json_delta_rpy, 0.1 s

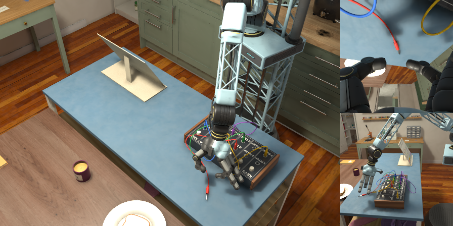R 720 543 95, 29 21 -93, -46 88 5, 42, tips 0 -34 158, 30 123 159, 0 31 160, -30 125 157. Base. Camera 1332 1197 1325, -38 -60 -70, -84 54 0

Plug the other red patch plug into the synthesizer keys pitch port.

{"arm": {"position": {"x": 0.3, "y": 0.5, "z": -11.0}, "rotation": {"roll": -0.4, "pitch": 0.1, "yaw": -0.5}}}
